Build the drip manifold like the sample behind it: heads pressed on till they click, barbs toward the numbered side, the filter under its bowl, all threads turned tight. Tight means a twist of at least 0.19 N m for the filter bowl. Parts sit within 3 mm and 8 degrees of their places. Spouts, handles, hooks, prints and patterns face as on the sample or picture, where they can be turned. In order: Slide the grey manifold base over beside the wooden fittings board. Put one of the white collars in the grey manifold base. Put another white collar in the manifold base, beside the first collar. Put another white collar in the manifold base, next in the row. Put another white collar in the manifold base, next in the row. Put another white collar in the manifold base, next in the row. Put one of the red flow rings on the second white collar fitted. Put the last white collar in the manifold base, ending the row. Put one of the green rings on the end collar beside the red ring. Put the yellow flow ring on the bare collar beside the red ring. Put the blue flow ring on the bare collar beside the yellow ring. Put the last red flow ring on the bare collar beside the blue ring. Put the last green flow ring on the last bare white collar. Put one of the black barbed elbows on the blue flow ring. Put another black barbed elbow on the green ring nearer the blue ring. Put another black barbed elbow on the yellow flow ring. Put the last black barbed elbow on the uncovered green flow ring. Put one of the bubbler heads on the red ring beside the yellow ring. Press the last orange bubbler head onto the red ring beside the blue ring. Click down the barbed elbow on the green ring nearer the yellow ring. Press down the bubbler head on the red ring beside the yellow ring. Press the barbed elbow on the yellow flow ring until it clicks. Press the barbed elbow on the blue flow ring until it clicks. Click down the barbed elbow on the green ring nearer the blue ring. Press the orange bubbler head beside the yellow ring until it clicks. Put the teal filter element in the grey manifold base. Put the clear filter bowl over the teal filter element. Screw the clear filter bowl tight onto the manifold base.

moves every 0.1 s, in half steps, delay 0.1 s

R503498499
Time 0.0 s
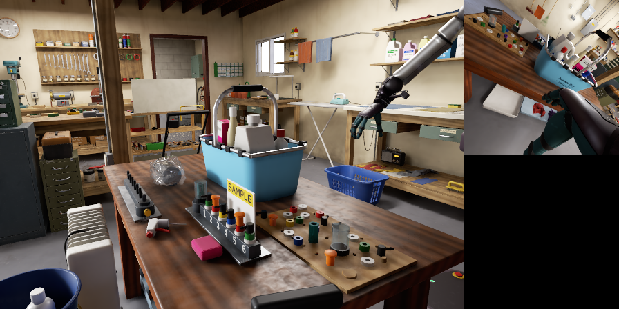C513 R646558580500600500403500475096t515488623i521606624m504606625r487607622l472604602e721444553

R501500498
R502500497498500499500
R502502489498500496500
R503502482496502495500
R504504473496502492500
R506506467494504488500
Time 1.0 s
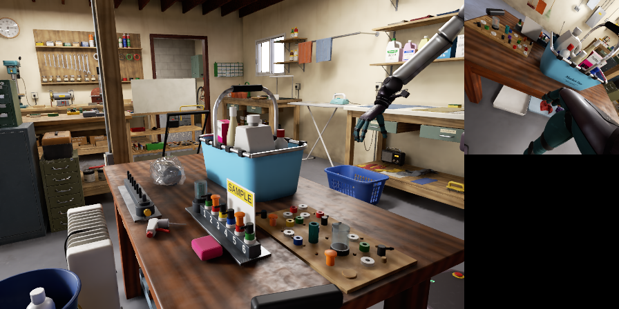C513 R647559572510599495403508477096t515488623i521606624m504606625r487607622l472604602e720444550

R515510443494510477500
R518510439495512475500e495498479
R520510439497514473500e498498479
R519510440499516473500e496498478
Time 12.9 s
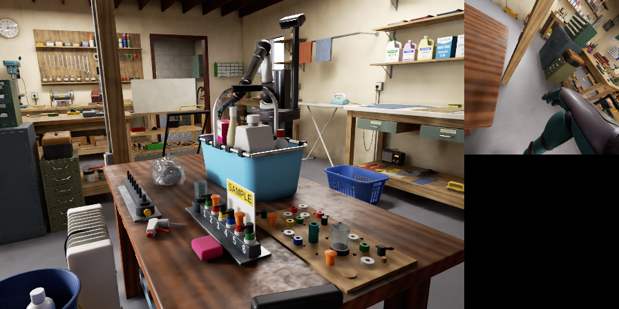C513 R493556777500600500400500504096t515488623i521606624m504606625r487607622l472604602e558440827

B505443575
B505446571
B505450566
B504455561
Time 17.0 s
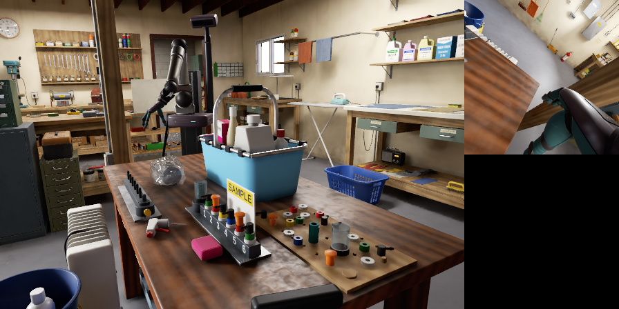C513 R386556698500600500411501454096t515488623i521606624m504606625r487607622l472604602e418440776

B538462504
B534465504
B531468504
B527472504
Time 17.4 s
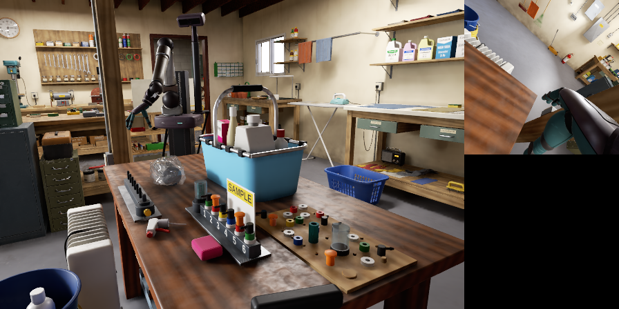C513 R368556685500600500412501453096t515488623i521606624m504606625r487607622l472604602e398440762

B523476503
B519481502
B515485502
B510489502
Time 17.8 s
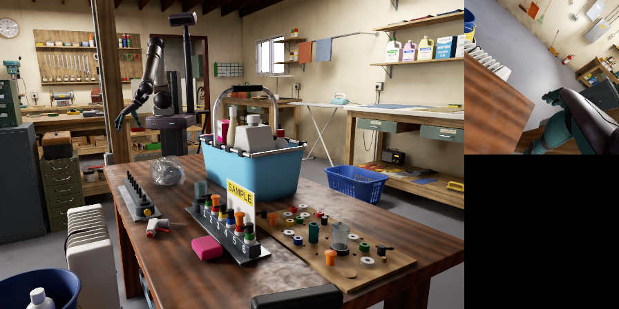C513 R357556677500600500412501452096t515488623i521606624m504606625r487607622l472604602e386440754

B506494501
hold
hold
hold
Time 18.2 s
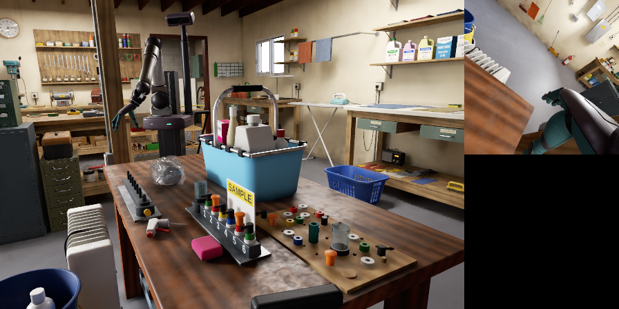C513 R355556675500600500412501452096t515488623i521606624m504606625r487607622l472604602e383440751

hold
hold
hold
Ri501500500r500495501
Rm501500500r500472499l501485506
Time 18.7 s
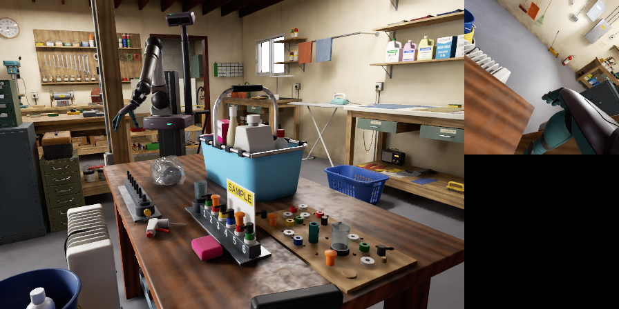C513 R355556675500600500412500452096t515488623i521606624m504606625r487607622l472604602e383440751

Ri502500500m502500500r501440477l505454502
Rr502443452l507438477
Rr506469449l506455454
Rr502493473l504484459
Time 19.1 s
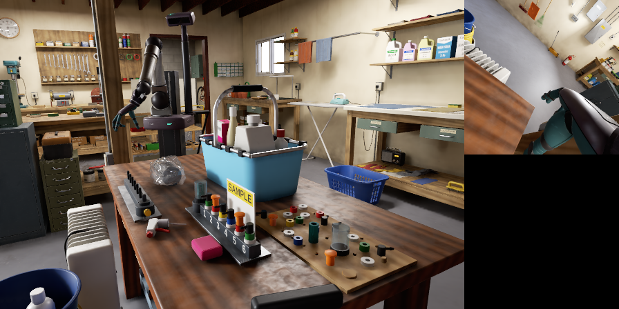C513 R355556675500600500412500452096t515488623i523605624m506606625r489546597l474555602e383440751

Rr500500492
Rr500501496l501500495
Rt500509501i500488501m500491500l501500498
R501498498t500512501i500485501m500488500
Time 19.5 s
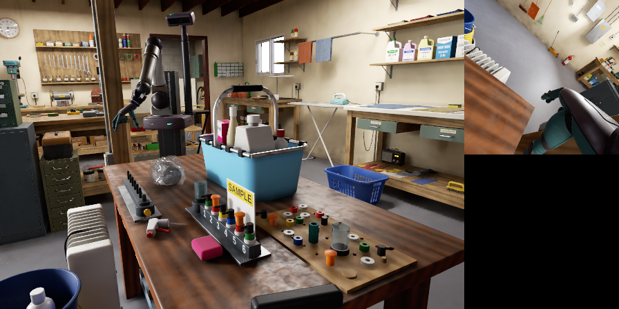C513 R355556675500600500412500452096t515488623i523606624m506606625r490540569l478538561e383440751

R502498489497498501500t500514501i501487500m500488500l500501499
R508500471497494501500t500512500i501489500m500488500
R514500451494490501500t500512500i500488500m500488500
R522500425492484504500t500512500i500488500m500488500
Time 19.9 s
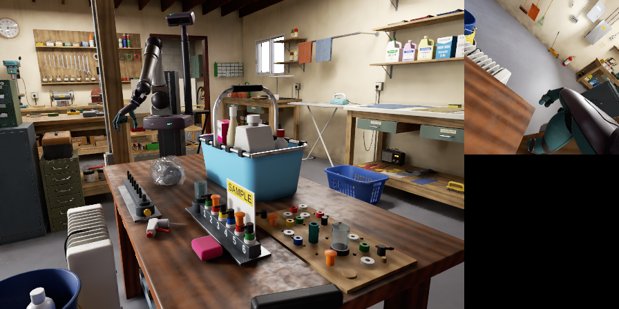C513 R356556673500600500413500451071t515504624i524588625m506591625r491540566l479539560e383441750

R528498403489482505500t500511500i500488500m501488500
R534498387489478505500t500510500i500493500m501488500
R534498380488478506500t500509500i500495500m500493500
R535500379488476506500t500502500i500496500m500495500
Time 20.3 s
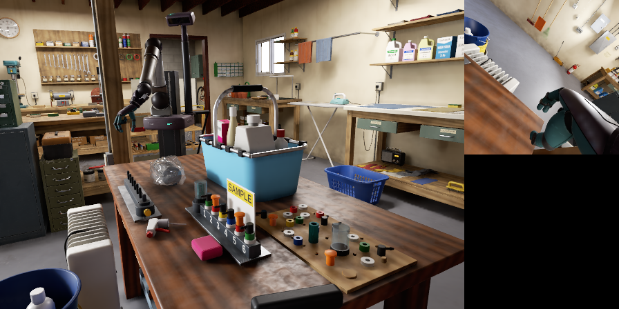C513 R360556657498600495418495443042t515518624i524573625m507575625r491540566l479539560e385444741

R536500377487476508500t500503500m500497500
R537498375487476508500t500503499m500498499
R536498374487476508500t501516496i499492498m499492497r500500498l500500498
R536498374487476508500t500503500i500498500m500498500r499500500l500500499
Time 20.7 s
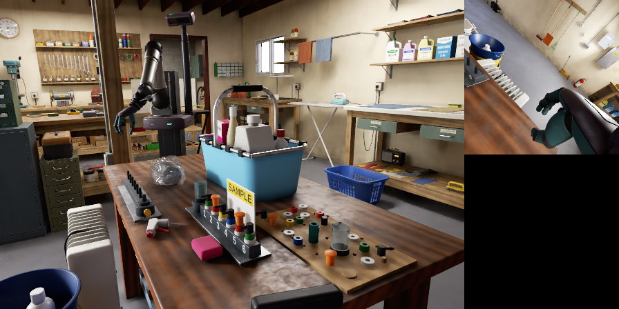C513 R367556636495599488427488432032t515523624i524569625m506570625r491540566l479539560e388450729

R535498376487476508500t500497501i500502500m500501501l500500501e508550432
R536498377487476508500r500500501l500500501e505554433
R535498376488476511500e503560432
R535500376488476511500
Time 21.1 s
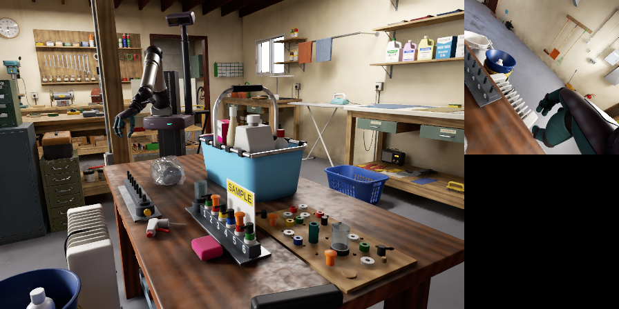C513 R373556614492598481438480424028t515525624i524568625m506568625r490540566l479539560e389458717

R535506376488476511500
R534516377488478511500
R533532382489478509500
R532548391490480510500
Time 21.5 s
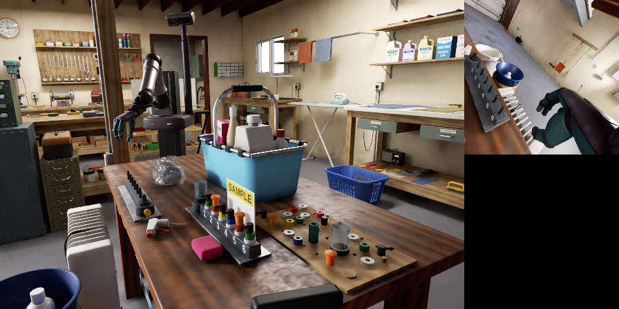C513 R379558592489596473451471418030t515524624i524569625m506569625r490540566l479539560e390470706

R524562405492482509500
R521570424492486509500
R515570443494490505500
R511564464495492504500
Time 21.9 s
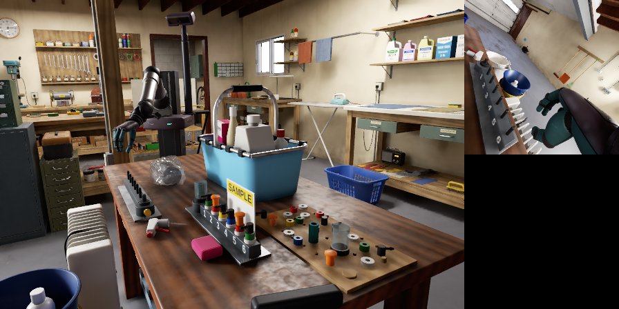C513 R384567574487594468462465414030t515524624i524569625m506569625r490540566l479539560e391488695

R505554479496496502500
R501540491
R499528497
R499514502
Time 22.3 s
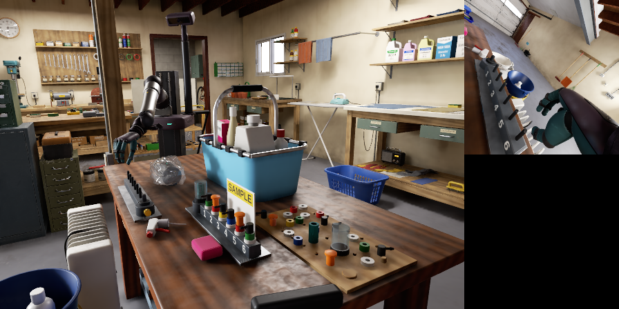C513 R386577569486593466465463414030t515524624i524569625m506569625r490540566l479539560e392500691

R498506503
hold
hold
hold
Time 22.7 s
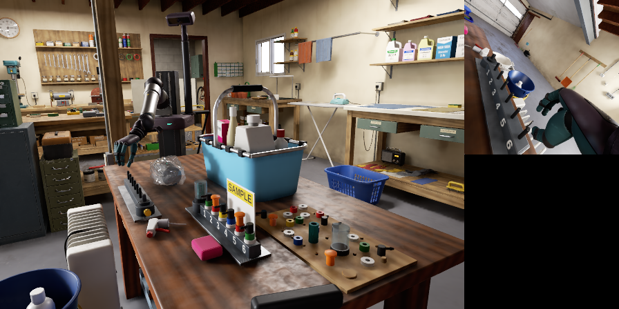C513 R386579568486593465465463414030t515524624i524569625m506569625r490540566l479539560e393501690

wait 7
R503508507
R508520513500498500500
R513534516e510512500
R515542517e516518499
